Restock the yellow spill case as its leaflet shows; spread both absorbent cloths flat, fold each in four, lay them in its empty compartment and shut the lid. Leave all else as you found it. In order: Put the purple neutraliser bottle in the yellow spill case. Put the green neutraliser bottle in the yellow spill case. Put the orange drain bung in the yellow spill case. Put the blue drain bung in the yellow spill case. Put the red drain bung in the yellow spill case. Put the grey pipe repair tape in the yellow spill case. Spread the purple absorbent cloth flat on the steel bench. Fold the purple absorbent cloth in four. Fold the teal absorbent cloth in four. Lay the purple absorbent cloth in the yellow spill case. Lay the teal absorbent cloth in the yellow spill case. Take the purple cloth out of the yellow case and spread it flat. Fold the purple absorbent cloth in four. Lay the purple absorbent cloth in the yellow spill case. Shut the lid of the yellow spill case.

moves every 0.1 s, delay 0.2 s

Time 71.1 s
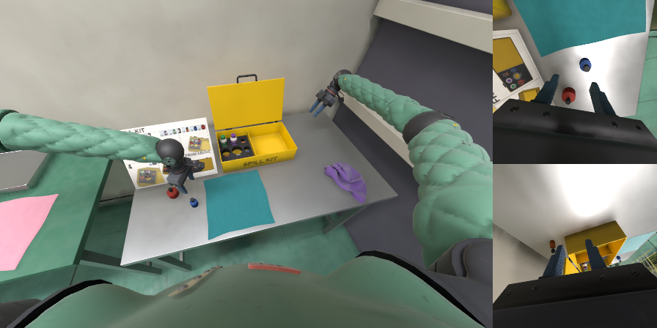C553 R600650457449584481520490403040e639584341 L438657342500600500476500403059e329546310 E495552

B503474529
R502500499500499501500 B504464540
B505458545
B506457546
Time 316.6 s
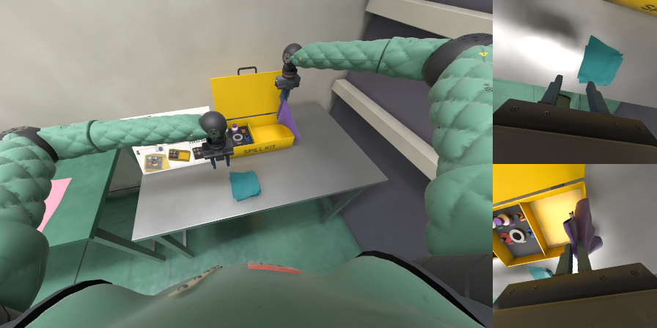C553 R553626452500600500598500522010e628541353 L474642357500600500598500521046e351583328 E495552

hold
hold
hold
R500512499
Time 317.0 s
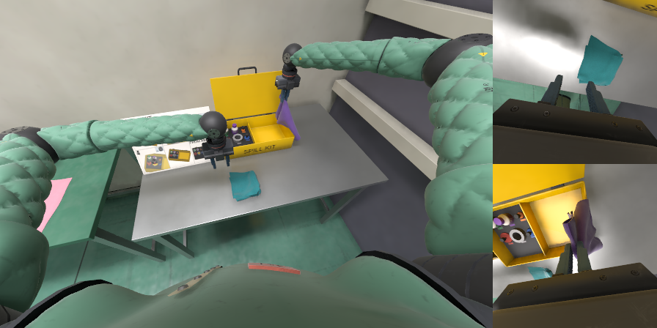C553 R553626452500600500598500522010e628541353 L474642357500600500598500521046e351583328 E495552

R500527499
R500538498
R499539499
R499541499
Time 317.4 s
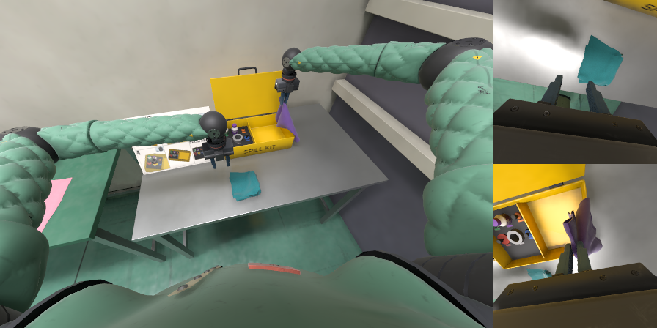C553 R553636453500600500598500522010e627547354 L474642357500600500598500521046e351583329 E495552

R498539498e483523509
R493536496
R486529495
R480523493
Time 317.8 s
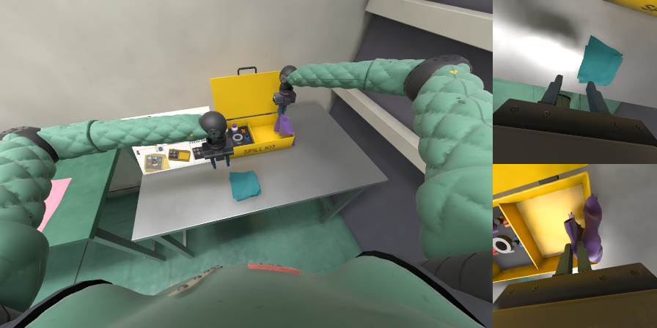C553 R551654452500600500598500522010e624555355 L474643357500600500598500521046e351584328 E495552

R475518493
R473516493
R474517493
R475516493
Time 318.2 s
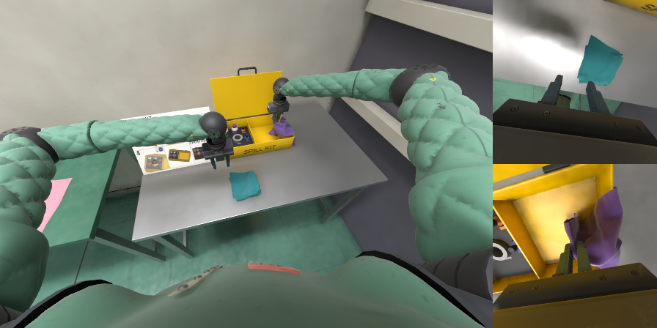C553 R542663450500600500598500522010e618560358 L474643357500600500598500521046e351584328 E495552

R477518493
R478519493
R482518494
R484519495
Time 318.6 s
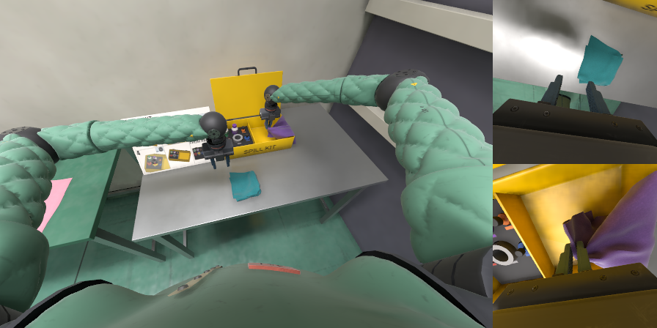C553 R532672448500600500598500522010e611565361 L474643357500600500598500521046e352584328 E495552

R486520495
R487519496e477516506
R488517496
R493510497
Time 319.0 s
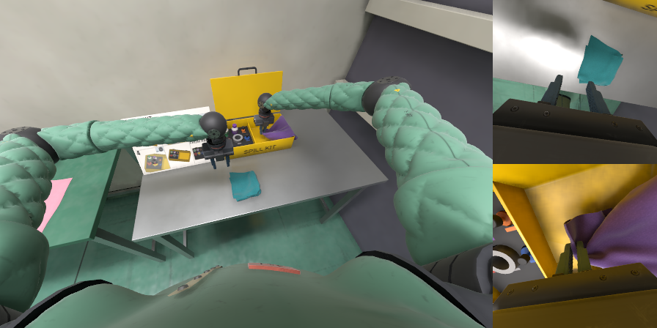C553 R527680446500600500598500522010e605570363 L474643357500600500598500521046e352584328 E495552

hold
hold
hold
hold
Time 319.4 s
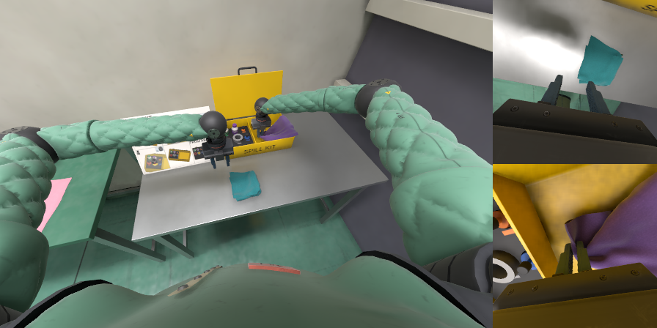C553 R524683446500600500598500522010e604571363 L474642357500600500598500521046e352583328 E495552

hold
L500499499
R501498499
hold
